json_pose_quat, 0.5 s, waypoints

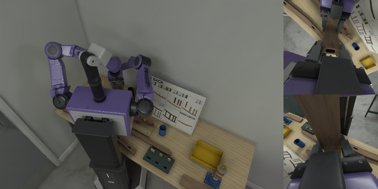R 312 -12 329, -86 -19 -47, -24 97 4, 54. L 289 -22 457, 9 5 -99, 24 -97 -3, 54. Base. Camera -565 -343 1381, 64 11 -76, 14 -99 -3
{"right": {"position": [0.312, -0.012, 0.329], "rotation": [0.514, 0.113, -0.849, 0.047], "gripper": 0.054}, "left": {"position": [0.289, -0.022, 0.457], "rotation": [0.019, -0.992, -0.118, -0.047], "gripper": 0.054}, "base": [0.000, 0.000, 0.000]}

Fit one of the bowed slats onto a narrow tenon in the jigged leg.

{"right": {"position": [0.315, -0.011, 0.332], "gripper": 0.080}, "left": {"rotation": [0.018, -0.992, -0.118, -0.048], "gripper": 0.044}}
